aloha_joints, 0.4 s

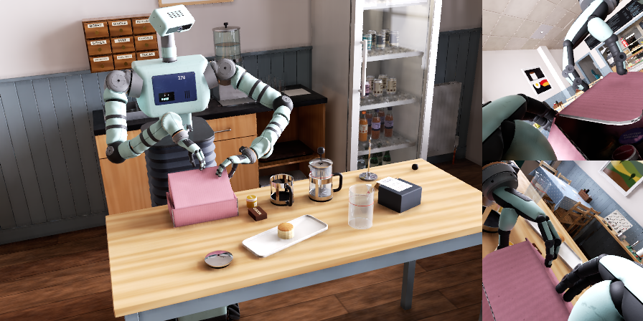R joints 32 15 -40 117 47 -103 67, 418 15 172, 7 13 -99, 90 43 11, 44, tips 13 11 104, 18 68 105, 3 68 105. L joints 36 55 -58 94 -30 25 88, 457 107 128, 10 -65 -75, -51 61 -60, 58, tips 13 -6 105, 17 -77 105, 4 -75 105. Torso joints 342. Base. Camera 2155 -265 897, -90 23 -38, 27 96 -6
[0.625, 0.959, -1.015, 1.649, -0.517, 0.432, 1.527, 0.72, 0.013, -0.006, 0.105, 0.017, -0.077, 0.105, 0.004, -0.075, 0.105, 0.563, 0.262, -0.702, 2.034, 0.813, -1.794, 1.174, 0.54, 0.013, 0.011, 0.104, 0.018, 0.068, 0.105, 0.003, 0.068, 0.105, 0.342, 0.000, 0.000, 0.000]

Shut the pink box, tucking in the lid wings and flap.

[0.624, 0.958, -1.015, 1.649, -0.517, 0.433, 1.527, 0.62, 0.013, -0.009, 0.105, 0.017, -0.072, 0.105, 0.004, -0.072, 0.105, 0.560, 0.263, -0.707, 2.026, 0.801, -1.776, 1.167, 0.54, 0.013, 0.011, 0.104, 0.018, 0.068, 0.105, 0.003, 0.068, 0.105, 0.342, 0.000, 0.000, 0.000]
